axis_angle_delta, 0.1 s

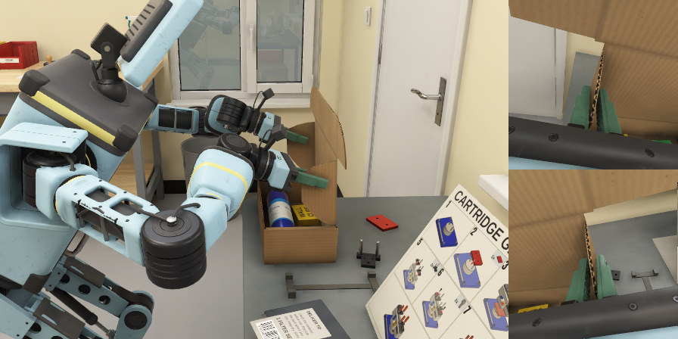R 619 -151 199, 93 10 -34, 10 -99 0, 10. L 620 155 197, 94 -9 -34, -10 -100 1, 11. Base. Camera 442 -1139 616, 3 93 -36, 100 -4 0

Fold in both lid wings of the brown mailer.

right position: 0.1 0.7 0.0; rotation: -0.05 0.06 -1.00 9.6; gripper: 1.0
left position: 0.1 -0.6 0.1; rotation: 0.03 0.00 1.00 9.0; gripper: 1.0
base: 0.0 0.0 0.0
